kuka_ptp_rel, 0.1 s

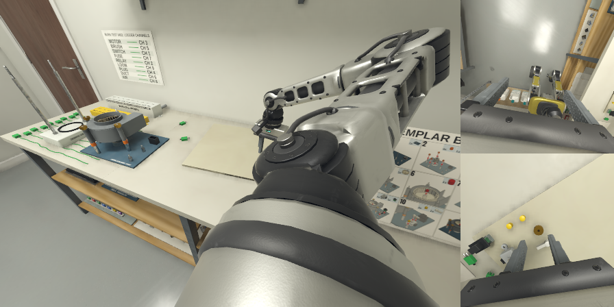R joints 57 123 -88 101 -76 62 -106, 151 -608 99, 0 0 -100, 99 -16 0, 43. L joints 155 41 -110 105 -38 102 -119, 299 164 442, 0 0 -100, 0 -100 0, 110. Torso joints 406. Base. Head -66 38. Camera 75 -79 492, 32 -72 -61, -91 -41 0

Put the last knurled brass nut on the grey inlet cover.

R: PTP_REL {A1 -0.18, A2 -1.22, A3 -1.61, A4 -0.60, A5 -0.33, A6 -1.86, A7 0.26}
R: GRIP(43.8)
L: PTP_REL {A1 0.01, A2 0.05, A3 -0.01, A4 0.03, A5 -0.01, A6 0.01, A7 -0.01}
